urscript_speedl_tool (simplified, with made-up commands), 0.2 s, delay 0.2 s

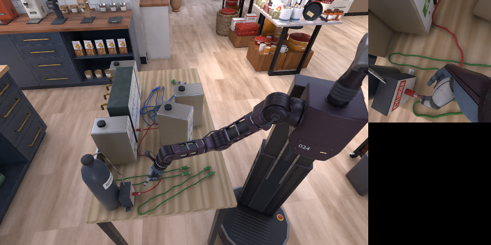R -187 889 468, -52 51 -69, -8 77 64, 15, tips 13 20 104, 13 59 105, 5 36 62, -8 33 56, -18 33 50. Base. Camera 1830, 0 71 70, 100 0 0

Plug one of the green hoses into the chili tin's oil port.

speedl(in_tool([0.050, -0.079, 0.019, 0.17, 0.01, -0.40]), a=5)
rq_move(207)
set_thumb([0.000, 0.000, 0.000])
set_index([0.000, 0.000, 0.000])
set_middle([0.000, 0.000, 0.000])
set_ring([0.000, 0.000, 0.000])
set_little([0.000, 0.000, 0.000])
set_base([0.000, 0.000, 0.00])
